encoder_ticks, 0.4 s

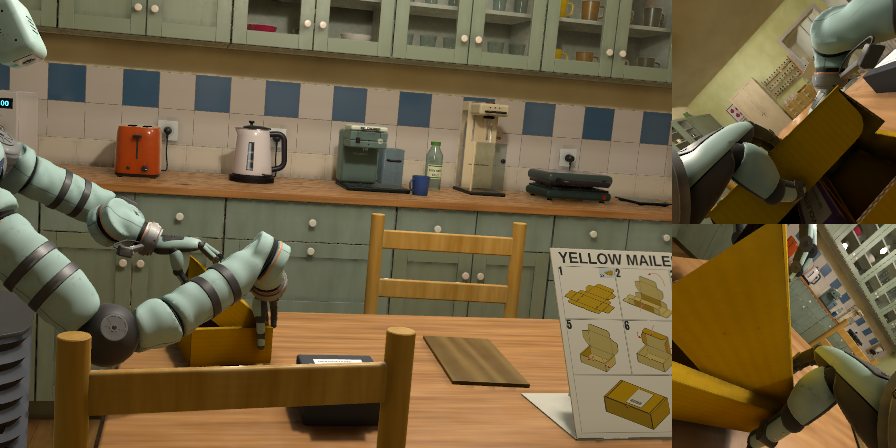R joints 53 24 -12 83 90 -94 -13, 605 -100 48, 9 12 -99, 36 92 14, 81, tips 12 -10 103, 18 89 104, 3 89 106. L joints 73 32 -69 124 39 -119 128, 506 -16 124, 50 -13 -86, -86 6 -51, 39, tips 13 -14 104, 17 -65 105, 3 -65 105. Torso joints 158. Base. Camera 245 -1484 460, 33 94 -14, 95 -32 8
2645,2324,1912,2994,3067,978,1901,81,12,-10,103,18,89,104,3,89,106,2875,2413,1262,3461,2488,690,3506,39,13,-14,104,17,-65,105,3,-65,105,158,0,0,2048

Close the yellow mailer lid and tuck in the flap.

2647,2325,1912,2996,3068,977,1904,81,12,-10,103,18,88,105,3,89,105,2842,2350,1229,3439,2432,588,3575,24,13,-16,104,17,-64,105,3,-64,105,157,0,0,2048
